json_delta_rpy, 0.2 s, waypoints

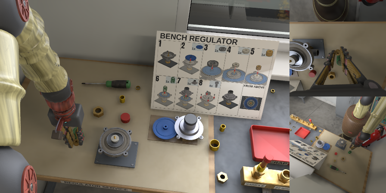R 447 81 70, 0 0 -100, 2 100 0, 18. Camera -37 -179 950, 61 4 -79, 7 -100 1

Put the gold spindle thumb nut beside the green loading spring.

{"arm": {"position": {"x": 0.4, "y": 1.7, "z": -29.8}, "rotation": {"roll": 0.4, "pitch": 0.0, "yaw": -2.3}, "grip": 0.08}}
